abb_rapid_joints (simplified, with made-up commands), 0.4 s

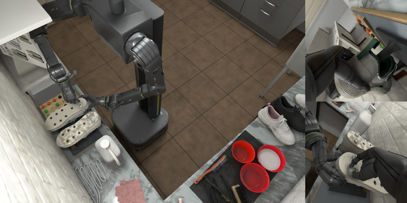R joints 80 38 -119 111 63 -25 13, 395 -43 185, -6 0 -100, 30 96 -2, 0, tips 4 30 104, 23 46 105, 5 38 59, -9 35 52, -18 34 47. L joints -16 5 -32 83 -16 27 -83, 390 -29 125, 100 -4 7, 4 100 0, 66, tips 13 7 104, 18 -69 106, 4 -73 106, -10 -75 103, -22 -72 92. Torso joints 861. Base. Camera 463 710 1271, -32 -37 -87, -76 65 0
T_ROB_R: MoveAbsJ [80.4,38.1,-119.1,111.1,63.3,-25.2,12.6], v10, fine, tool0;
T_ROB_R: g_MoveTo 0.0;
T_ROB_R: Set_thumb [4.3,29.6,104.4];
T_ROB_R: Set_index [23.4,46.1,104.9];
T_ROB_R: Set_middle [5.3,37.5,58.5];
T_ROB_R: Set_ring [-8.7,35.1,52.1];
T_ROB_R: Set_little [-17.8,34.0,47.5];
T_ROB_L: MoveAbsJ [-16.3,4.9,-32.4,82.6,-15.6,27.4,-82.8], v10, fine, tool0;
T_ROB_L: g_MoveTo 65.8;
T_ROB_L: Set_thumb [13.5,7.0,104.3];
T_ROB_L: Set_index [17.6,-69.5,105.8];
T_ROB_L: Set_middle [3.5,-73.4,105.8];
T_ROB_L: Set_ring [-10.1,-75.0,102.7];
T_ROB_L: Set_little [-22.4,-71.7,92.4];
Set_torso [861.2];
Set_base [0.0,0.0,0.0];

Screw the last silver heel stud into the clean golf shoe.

T_ROB_R: Set_thumb [15.4,37.3,102.1];
T_ROB_R: Set_index [18.0,37.6,100.9];
T_ROB_R: Set_ring [-8.8,35.1,51.6];
T_ROB_R: Set_little [-17.8,34.0,47.1];
T_ROB_L: MoveAbsJ [-16.2,4.9,-32.4,82.7,-15.6,27.3,-82.7], v10, fine, tool0;
T_ROB_L: g_MoveTo 50.7;
T_ROB_L: Set_thumb [11.0,-26.0,106.2];
T_ROB_L: Set_index [17.6,-49.7,102.6];
T_ROB_L: Set_middle [3.2,-58.3,102.8];
T_ROB_L: Set_ring [-9.5,-70.5,102.7];
T_ROB_L: Set_little [-22.6,-69.9,92.9];
Set_base [0.0,-0.1,0.0];
